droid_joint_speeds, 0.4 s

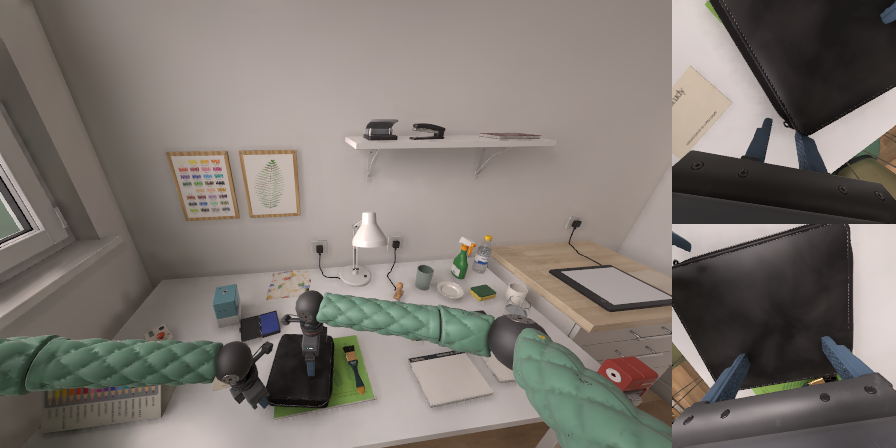R joints 66 14 -90 98 66 -87 -12, 643 159 78, -1 0 -100, 99 11 -1, 100. L joints 61 68 -98 129 51 -61 33, 519 287 41, 16 -13 -98, -60 -80 0, 33. Torso joints 739. Base. Camera 150 17 791, 89 13 -43, 14 -99 0

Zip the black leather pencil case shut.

[0.00, 0.00, 0.00, 0.00, 0.00, 0.00, 0.00, 0.09, 0.13, 0.00, -0.05, -0.16, 0.37, 0.12, -1.13, 0.71, 0.000, 0.000, 0.000, 0.000]
